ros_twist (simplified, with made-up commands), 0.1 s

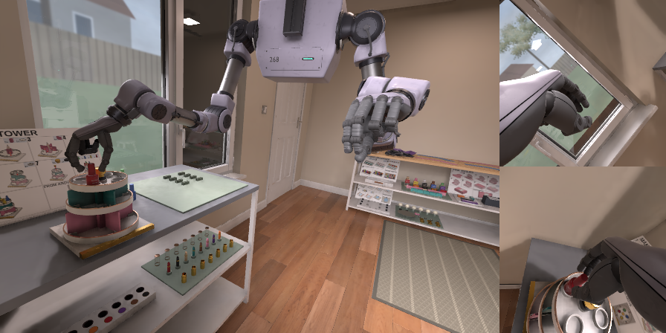R 580 -356 213, 9 0 -100, 79 -61 7, 30, tips 15 25 125, 22 69 125, 5 70 126, -11 40 64, -27 39 56. L 504 258 335, 56 -10 -82, -73 42 -54, 15, tips 15 -32 124, 22 -62 125, 5 -62 125, -11 -40 66, -27 -38 60. Base. Camera 935 255 390, -88 -40 -24, -43 90 8

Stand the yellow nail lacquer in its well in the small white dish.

right_twist: {linear: {x: 0.000, y: 0.000, z: 0.000}, angular: {x: 0.00, y: 0.00, z: 0.00}}
right_gripper: {position: 0.029}
right_thumb: {thumb_x: 0.000, thumb_y: 0.000, thumb_z: 0.000}
right_index: {index_x: 0.000, index_y: 0.000, index_z: 0.000}
right_middle: {middle_x: 0.000, middle_y: 0.000, middle_z: 0.000}
right_ring: {ring_x: 0.000, ring_y: 0.000, ring_z: 0.000}
right_little: {little_x: 0.000, little_y: 0.000, little_z: 0.000}
left_twist: {linear: {x: 0.000, y: 0.000, z: 0.000}, angular: {x: 0.00, y: 0.00, z: 0.00}}
left_gripper: {position: 0.015}
left_thumb: {thumb_x: 0.000, thumb_y: 0.000, thumb_z: 0.000}
left_index: {index_x: 0.000, index_y: 0.000, index_z: 0.000}
left_middle: {middle_x: 0.000, middle_y: 0.000, middle_z: 0.000}
left_ring: {ring_x: 0.000, ring_y: 0.000, ring_z: 0.000}
left_little: {little_x: 0.000, little_y: 0.000, little_z: 0.000}
cmd_vel: {linear: {x: 0.000, y: 0.000}, angular: {z: 0.00}}
